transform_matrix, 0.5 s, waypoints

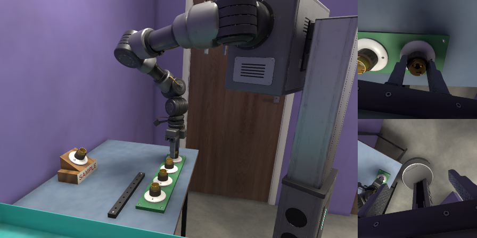R 453 -239 484, 0 0 -100, -26 -97 0, 110. L 387 114 46, 0 0 -100, 35 -94 0, 36. Camera -242 795 453, 65 -72 -26, -74 -68 4
right matrix: 0.966 -0.260 0.000 0.453 -0.260 -0.966 0.001 -0.239 0.000 -0.001 -1.000 0.484; gripper: 0.110
left matrix: 0.936 0.353 0.002 0.387 0.353 -0.936 0.000 0.114 0.002 0.001 -1.000 0.046; gripper: 0.036

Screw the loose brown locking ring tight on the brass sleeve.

right matrix: 0.967 -0.255 0.001 0.453 -0.255 -0.967 -0.002 -0.240 0.001 0.002 -1.000 0.485
left matrix: 0.883 0.468 0.000 0.387 0.468 -0.883 0.004 0.114 0.002 -0.004 -1.000 0.047; gripper: 0.049
